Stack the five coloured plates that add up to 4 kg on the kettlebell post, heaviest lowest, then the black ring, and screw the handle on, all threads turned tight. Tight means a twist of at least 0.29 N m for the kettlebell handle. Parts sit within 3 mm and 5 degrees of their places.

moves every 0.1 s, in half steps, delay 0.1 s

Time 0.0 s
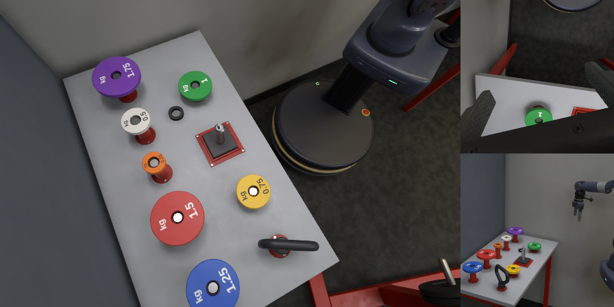C569 R539613422501600500580500440110e620532417

hold
R493506483498504505500
R482514455499510514500
R473522431498516522500
R467526420494522526500
R464528415491524528500
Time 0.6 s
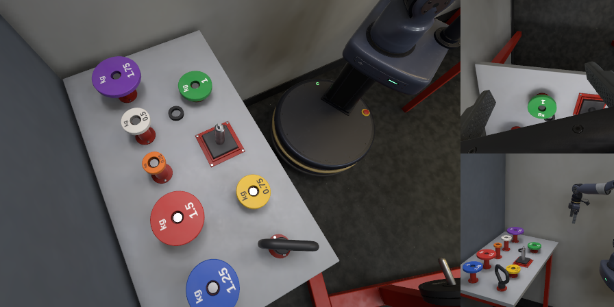C569 R533617409486599499572510431110e621532415

R466528416487522526460
R465528414484522525460
R465526417481522524460
R468526419479522523460
R468524419476522523460
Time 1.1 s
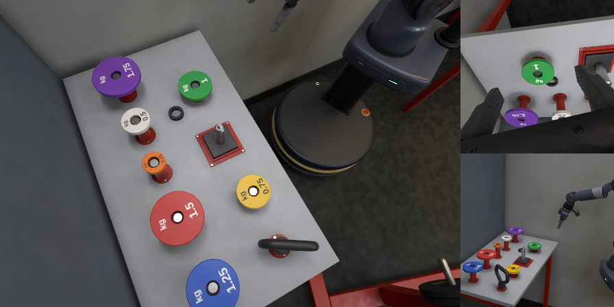C569 R523625386462592491552513416079e619532411

R469524421474520519467
R469522424471520518500
R470522425470520517500
R471522424469518515500
R471522424468518513500
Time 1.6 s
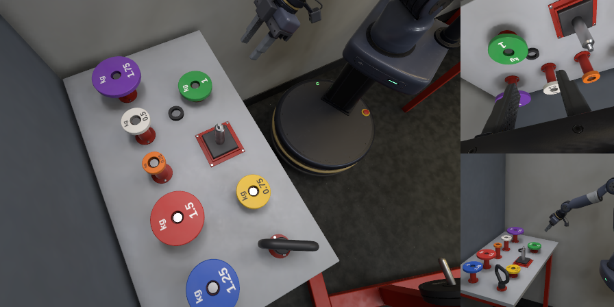C569 R515631365446581478534497406046e611535404

R472522426468518513500
R473520428467516511500
R473520428466516510500
R473518431465514508500
R474518430464514509500
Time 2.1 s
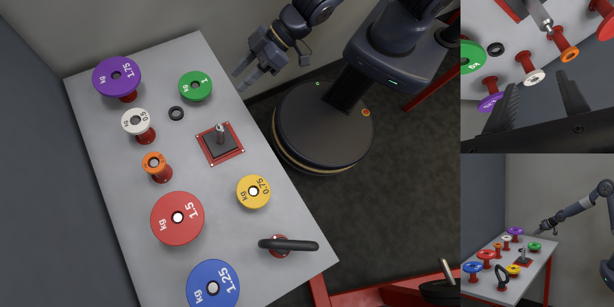C569 R507637345434566465521471407046e601541395

R476518433464514506500
R477518430463512504500
R477518430463510504500
R479516434463508504500
R480516436464506502500
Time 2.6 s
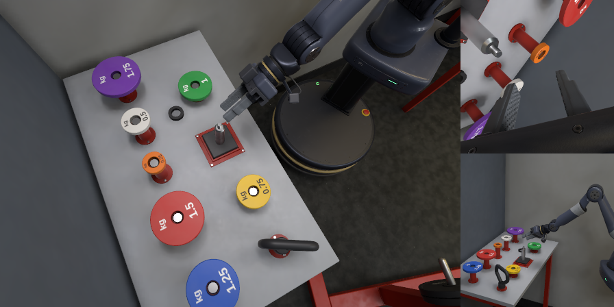C569 R501643326427549453512442420046e591550385

R481516437463504500500
R479516438462502498500
R480516440462500498500
R482516439463498495500
R482516439463498495500
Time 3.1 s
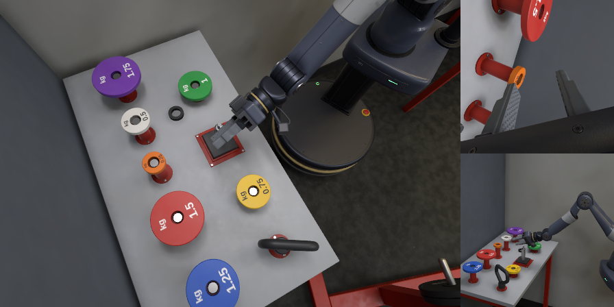C569 R495648308427532440509417445046e582563375

R482518439463496495500
R483520441463496495500
R483522445462496494500
R483528445464494493500
R486534455467494494500
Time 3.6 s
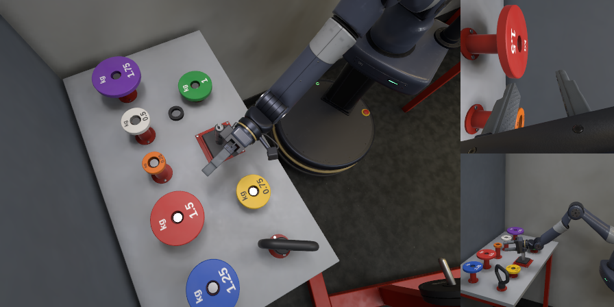C569 R490654292431513429505403477046e574582366

R493540472468494493500
R497538486474494494500
R497532495479494496500
R499518498486496496500
hold
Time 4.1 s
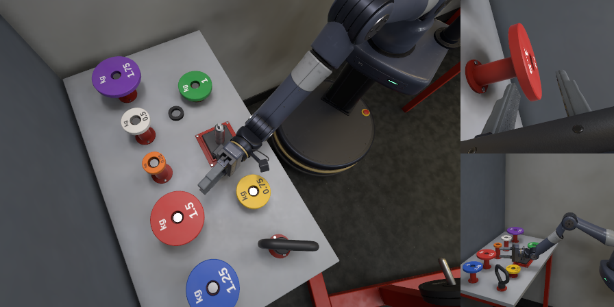C569 R488664287435501424500400499046e570597363

R501498502
hold
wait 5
R491508489
R478518473498500501486
R471518464
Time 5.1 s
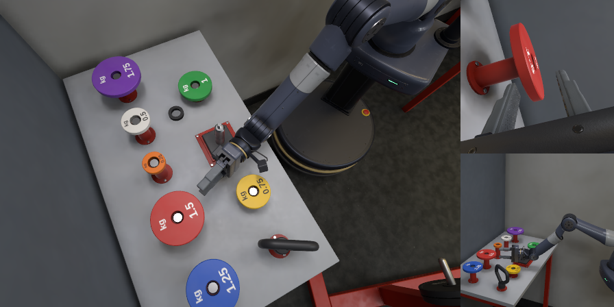C569 R486665285435500424500400500046e569602362

R468508463
R470500467
R475498473
R487498485
hold
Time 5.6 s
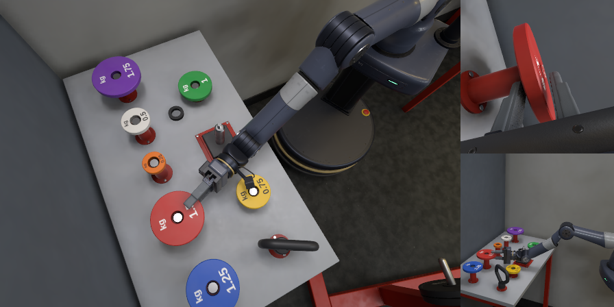C569 R478667275435500424500400500032e568613360

hold
R501496502500500500475
hold
hold
hold
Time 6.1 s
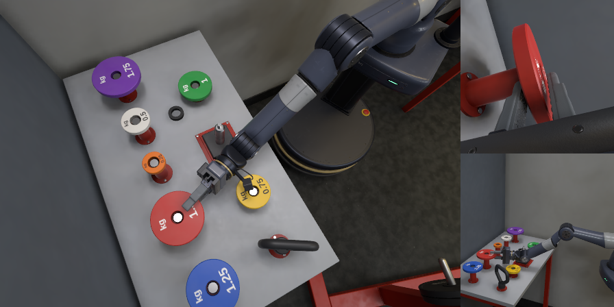C569 R478668275435500424500400500017e568613360

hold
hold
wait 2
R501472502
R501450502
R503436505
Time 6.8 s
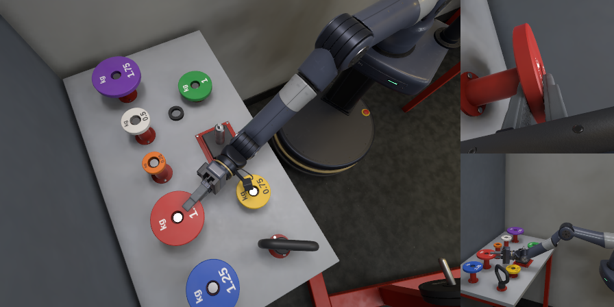C569 R478667276435504424497400498016e569608361

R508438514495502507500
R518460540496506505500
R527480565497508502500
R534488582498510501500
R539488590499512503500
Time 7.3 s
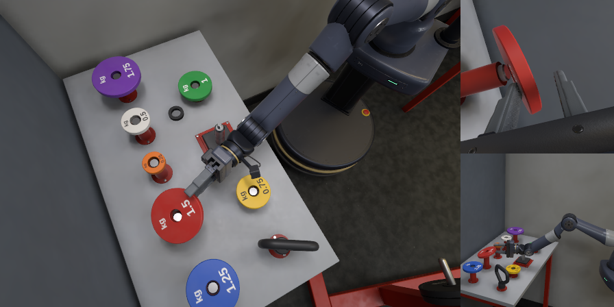C569 R483655285431501427499400500035e571592365

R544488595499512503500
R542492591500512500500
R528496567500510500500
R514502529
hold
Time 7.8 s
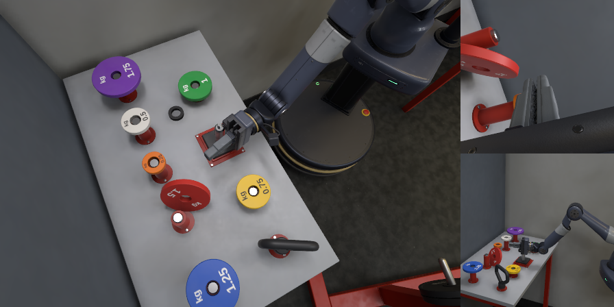C569 R492651306425499434501400500004e573579370

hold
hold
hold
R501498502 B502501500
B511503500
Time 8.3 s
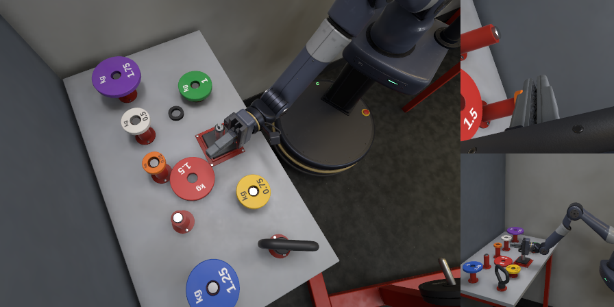C569 R492652306425499434501400500004e573580370

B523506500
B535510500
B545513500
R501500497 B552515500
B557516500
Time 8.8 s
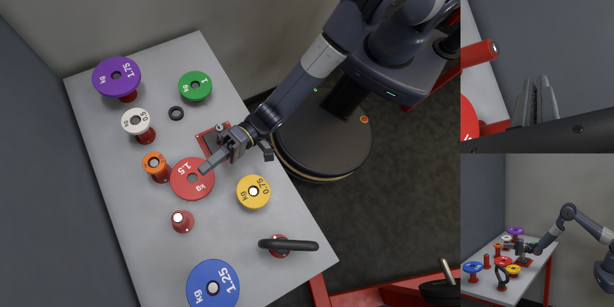C569 R486652290425499434501400500004e565580350

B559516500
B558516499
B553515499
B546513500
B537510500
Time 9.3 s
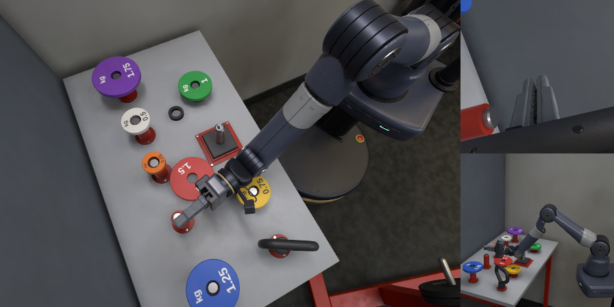C569 R474652260424499435501400500004e554579321

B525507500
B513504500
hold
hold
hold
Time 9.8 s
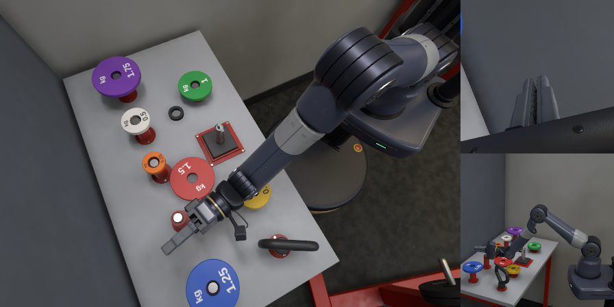C569 R471651251424499435501400500004e551579315

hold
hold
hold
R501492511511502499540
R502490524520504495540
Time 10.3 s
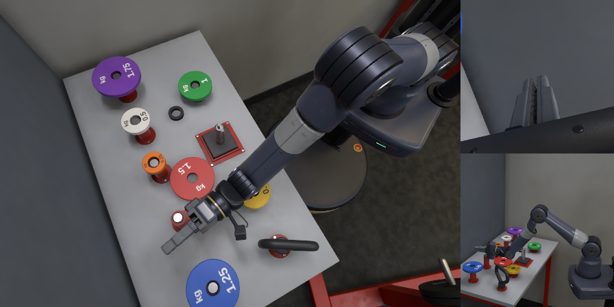C569 R470651252424502435501400497009e552578315

R502492536528506493540
R502502545533508493540
R501506547536506494539
R501508547536504491500
R502508549536504491500
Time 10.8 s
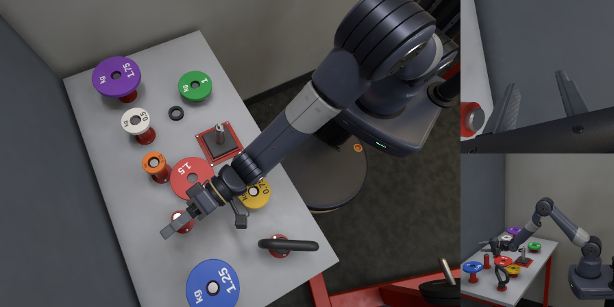C569 R471652263422526443493406467054e557566322

R505510550535502489500
R505510550535502489500
R503510551535500489500
R505512550534498488500
R505512550533496486500
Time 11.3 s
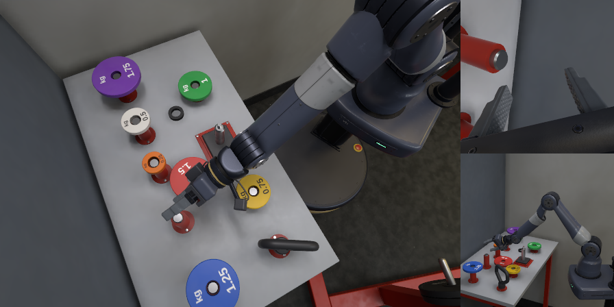C569 R472655277425550456485423438066e561558328

R505510550535494485500
R505510550532492484500
R506514552531492482500
R507516553530490481500
R506514552529488479500
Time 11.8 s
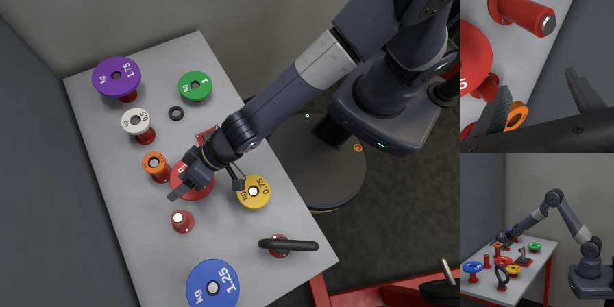C569 R473659290438573470480449416066e562555333

R508514551528486480500
R508518551527486478500
R508522551527486478500
R508524546524484477500
R508526543521484477500
